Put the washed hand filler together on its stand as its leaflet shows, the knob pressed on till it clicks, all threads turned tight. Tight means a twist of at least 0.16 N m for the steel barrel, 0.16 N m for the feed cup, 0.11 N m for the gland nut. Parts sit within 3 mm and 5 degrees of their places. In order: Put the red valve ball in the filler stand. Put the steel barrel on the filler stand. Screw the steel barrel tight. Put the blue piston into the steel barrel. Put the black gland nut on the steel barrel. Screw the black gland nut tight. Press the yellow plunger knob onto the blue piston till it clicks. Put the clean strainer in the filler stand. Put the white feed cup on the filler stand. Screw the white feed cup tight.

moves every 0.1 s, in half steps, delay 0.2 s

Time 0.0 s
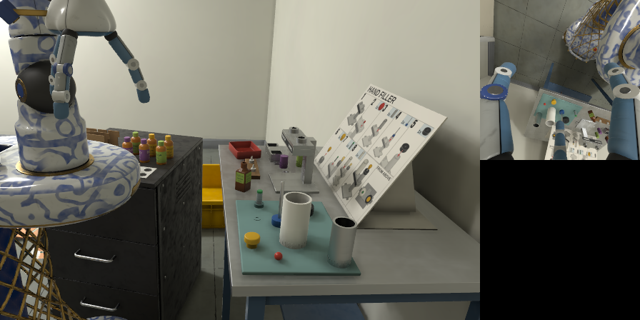C520 R445527392499600500507501600142t500418647i571541647m429541647e395451454

hold
R500512500t500506500i495497500m505497500
R500532500t500512500i490494500m510494500
R500532500i490494500m510494500
Rt500509499i491495499m509495499
Rt500506500i491495500m509495500
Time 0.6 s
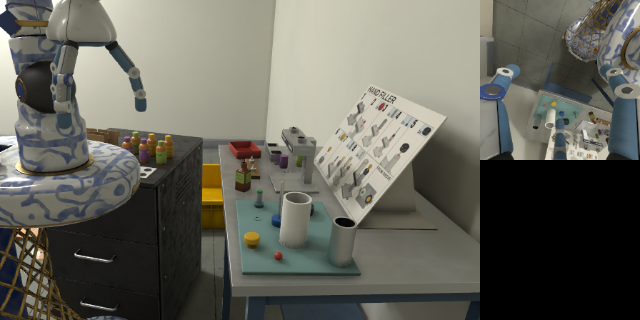C520 R445532392499600500507500600127t500429647i562536647m438536647e395451454

Rt500505500i490495500m510495500
Rt500506500i490494500m510494500
Rt500507500i490494500m510494500
Rt500508500i490494500m510494500
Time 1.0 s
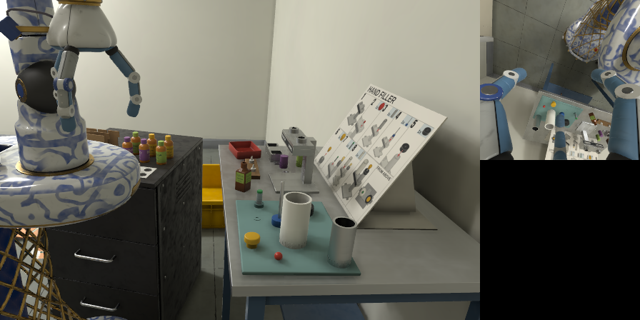C520 R445532392500600499507501600102t500437647i549529647m451529647e395451454

Rt500508500i490494500m510494500
Rt500508500i490494500m510494500 B505498505
Rt500508500i490494500m510494500 B515494515
Rt500509500i489494500m511494500 B525490525
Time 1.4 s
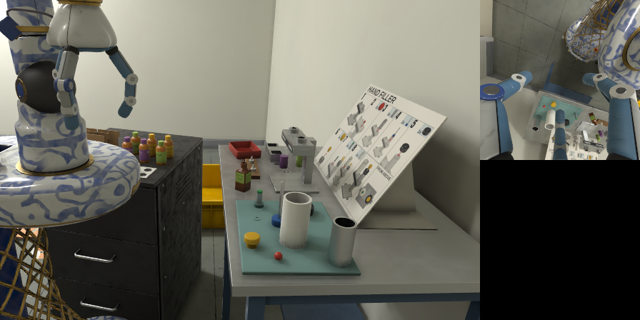C520 R447532392500600499505501600078t500447647i538522647m462522647e396451453

Rt500510500i489494500m511494500 B533487532
Rt500512500i489494500m511494500 B536486535
Rt500512500i490494500m510494500 B534486533
Rt500512500i495497500m505497500 B528489527
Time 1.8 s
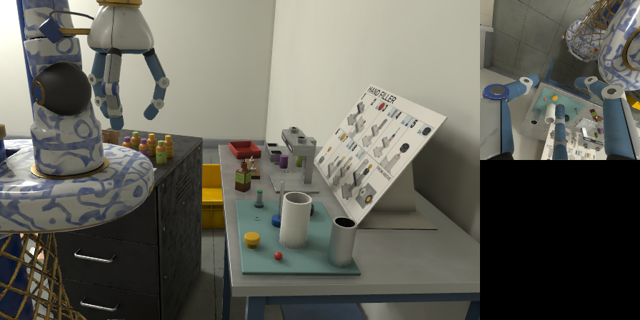C520 R464532392500600499497501600054t500457647i527516647m473516647e409451449

Rt500512500i496497500m504497500 B519493518
Rt500512500
Rt500505499i491495497m509495497
Rt500500499i499500500m501500500
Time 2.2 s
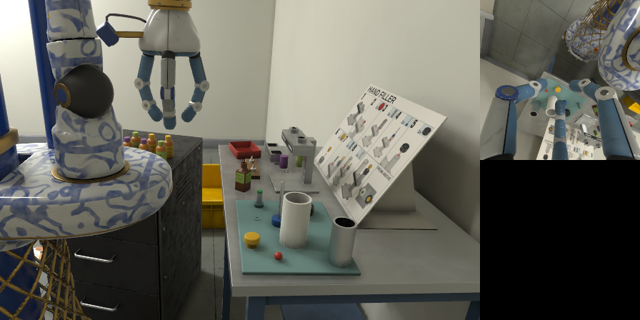C520 R476532393499600499491501600035t500472647i521512647m479512647e418451446

Rt500502500
Ri503502501m497502501
hold
R500500500
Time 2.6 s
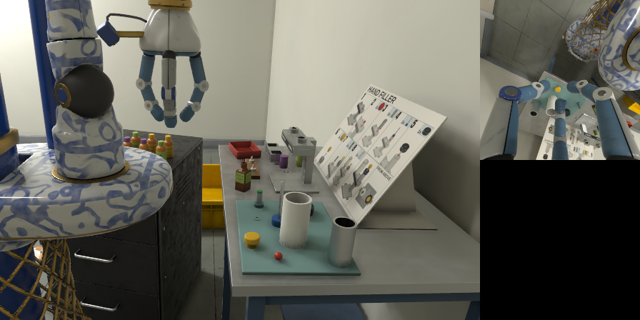C520 R476532393500600499491501600030t500476646i519511647m481511647e418451446

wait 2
R515514503500506500500
R532532507500514500500
R551554510500522500500
R563572514501530498500
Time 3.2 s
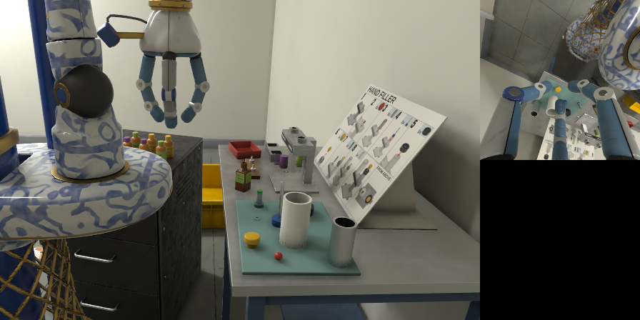C520 R478534393500600499495501600030t500477647i520512647m480512647e420451445

R574586516501536498500
R578592517500538500500
R580596518498538499500
R580596518499538497500
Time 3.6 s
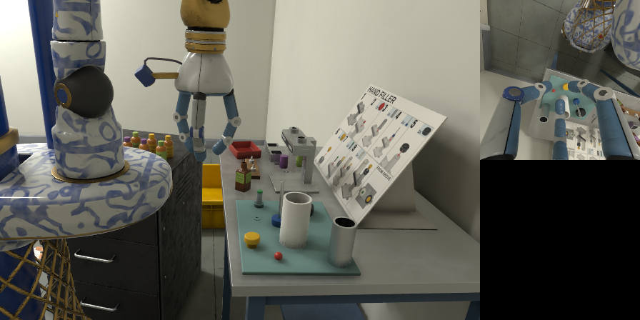C520 R494553397499600500522500598030t500477647i520512647m480512647e437452437

R580596518499538497500
R578596517499538497500
R572588515499536497500
R563576514499532497500
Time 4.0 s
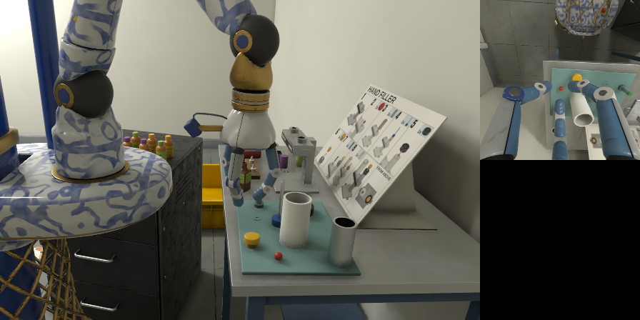C520 R510572400499600500545500589030t500477647i520512647m480512647e458460430

R547556510499524497500
R530534506499514497500
R515516503499506497500
R507506500
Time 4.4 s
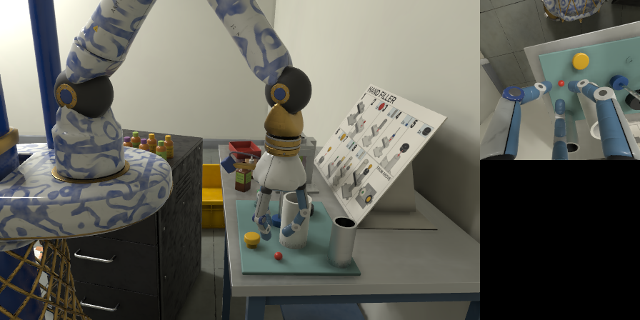C520 R522587402499600500563500578030t500477647i520512647m480512647e472468429

hold
R500500500
hold
hold
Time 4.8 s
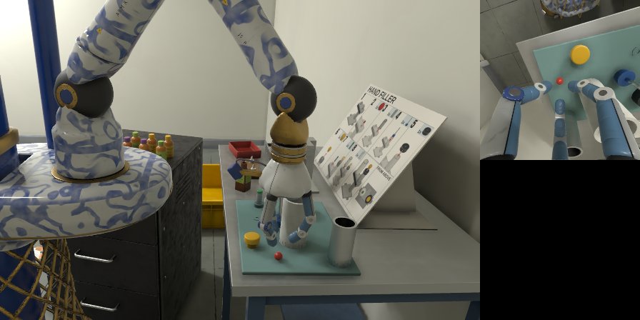C520 R523588403500600500564500577030t500477647i520512647m480512647e472468428

R500500500
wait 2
R501508498505500496500t500501500i499499500m501499500
R502516497509502494500
R502524497509502494500
R501530498506500495500
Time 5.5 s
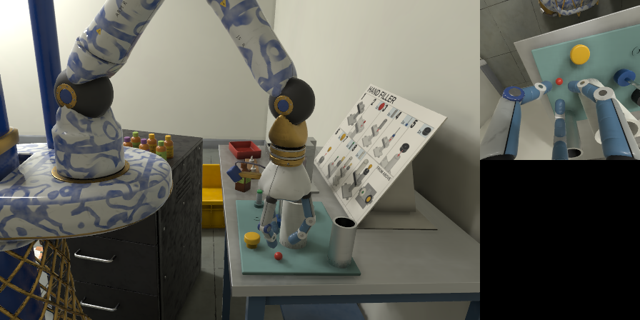C520 R524591402503600504565495576028t500478647i519511647m481511647e473469426

R499532497
R501530498t500503500i497499500m503499500
R500522500t500508500i493496500m507496500
R500514500t500506500i496498500m504498500
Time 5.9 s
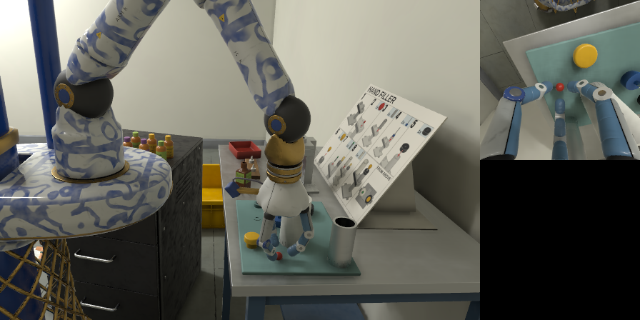C520 R524597402504600506564492576027t500478647i519511647m481511647e475472422

R500508500t500504498i494496497m506496497
Rt500507497i490494495m510494495
Rt500509496i487493494m513493494
Ri489494495m511494495
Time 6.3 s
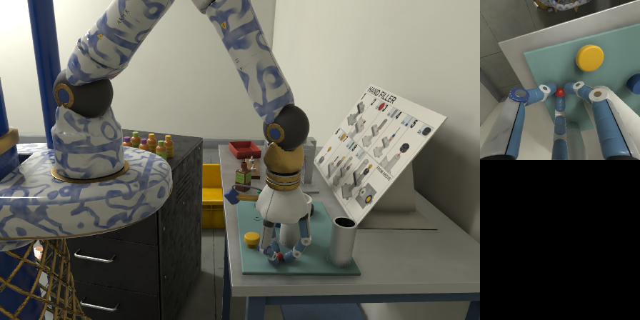C520 R524599402504600506565493576013t500484645i512507645m488507645e476473422

hold
hold
hold
R501480503499500502500
R501454503498500503500
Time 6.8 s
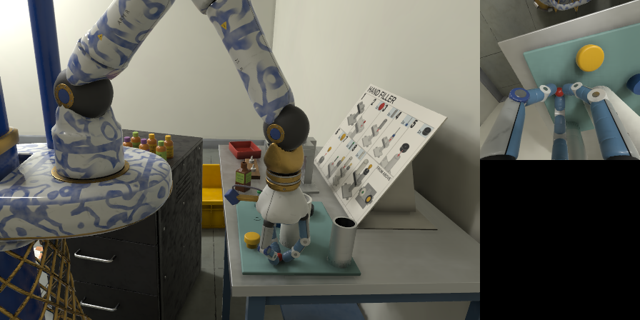C520 R524599402504600506565493576011t500485646i511506645m489506645e476473422

R503422507496500502500
R504400515496498502500
R507388529495500504500
R511386544495500504500
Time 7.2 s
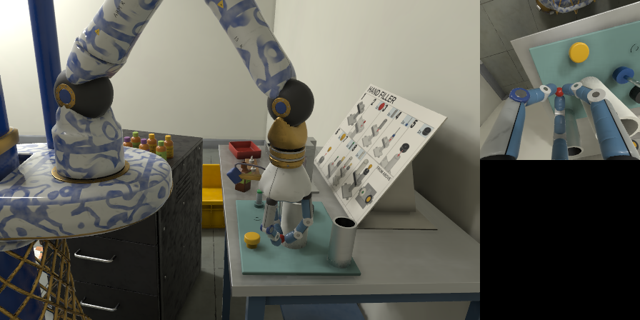C520 R524583404503600503564495576011t500485646i511506645m489506645e469466428

R517394564497500505500
R520406581497500505500
R524424596
R526442607
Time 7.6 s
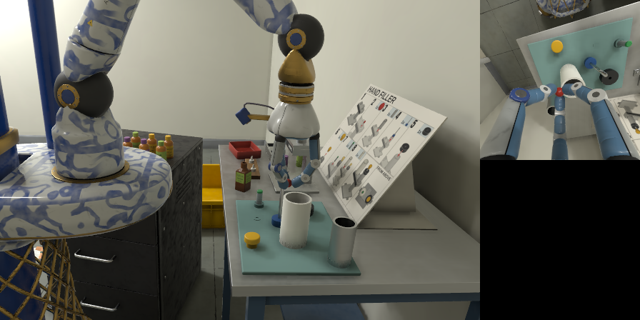C520 R527560417501600500565500576011t500485646i511506645m489506645e459459438

R529460617
R529476621
R529490624
R529500624
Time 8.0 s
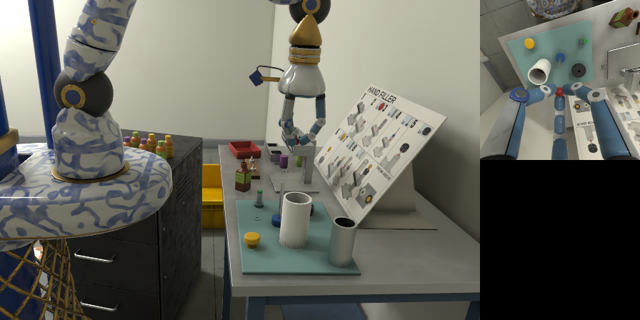C520 R534551442500600499565501576011t500485646i511506645m489506645e458458445

R529510624
R529516621
R527520610
R524522596
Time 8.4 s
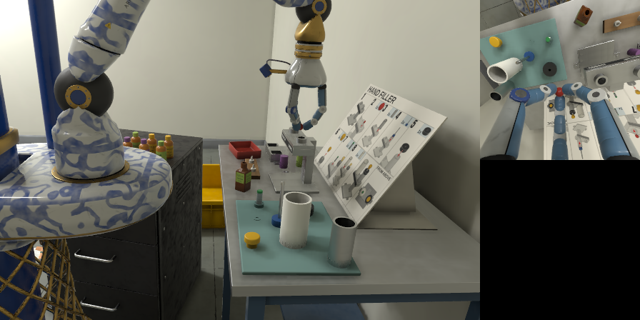C520 R540553469500600499565501576011t500485646i511506645m489506645e466462453

R518518570
R510512543
R504506519
R503502507
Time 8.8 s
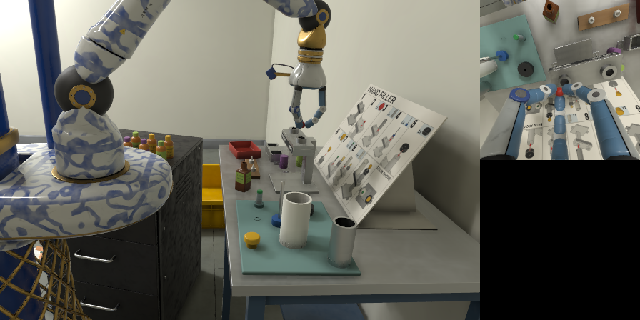C520 R544557486500600499565501576011t500485646i511506645m489506645e472468460

R501500503
R500500500
hold
hold
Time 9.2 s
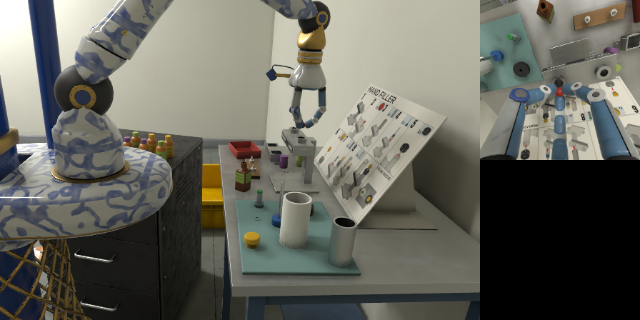C520 R545557486501600499565500576011t500485646i511506645m489506645e472468460

R500500500
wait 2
R502514497
R503526495
R504530498
R501526498
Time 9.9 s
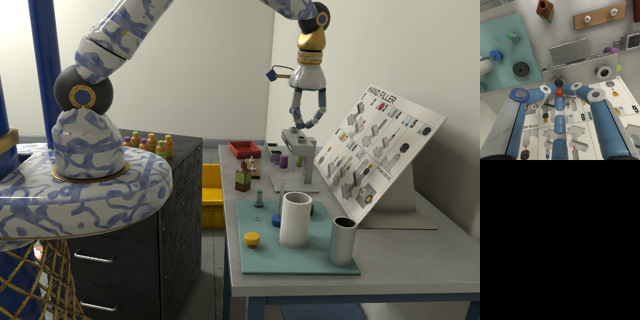C520 R545559486501600500565500576011t500485646i511506645m489506645e473469460

R500514500
R500504500t500506497i493496496m507496496
Rt500502499i497498499m503499499
Rt500499500i501500500m499500500
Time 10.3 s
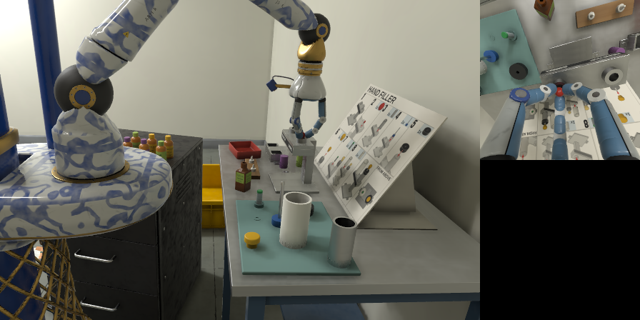C520 R545563486501600500565500576011t500485646i511506645m489506645e474470461

Rt500499500i501501500m499501500
Rt500498500i502501500m498501500
Rt500498500i502502500m498501500
Rt500497500i503502500m498502500
Rt500498500i503502500m498501500
